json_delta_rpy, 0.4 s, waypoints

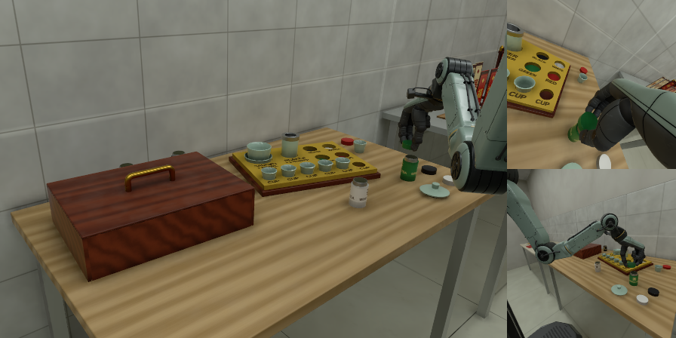R 469 -428 127, 1 -1 -100, 77 -64 2, 37, tips 20 26 148, 31 82 150, 8 83 150, -14 51 68. Base. Camera -96 771 555, 66 -64 -40, -69 -72 3

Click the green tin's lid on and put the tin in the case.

{"arm": {"position": {"x": 0.4, "y": -17.0, "z": -26.0}, "rotation": {"roll": -0.6, "pitch": -0.1, "yaw": -0.3}, "grip": 0.20, "thumb": {"thumb_x": 3.8, "thumb_y": 36.9, "thumb_z": -12.0}, "index": {"index_x": -2.8, "index_y": -19.1, "index_z": -5.4}, "middle": {"middle_x": -0.6, "middle_y": -17.8, "middle_z": -6.4}, "ring": {"ring_x": 0.0, "ring_y": -0.8, "ring_z": 0.5}}, "base": {"forward": -0.3, "left": 0.0, "turn_left": 0.0}}
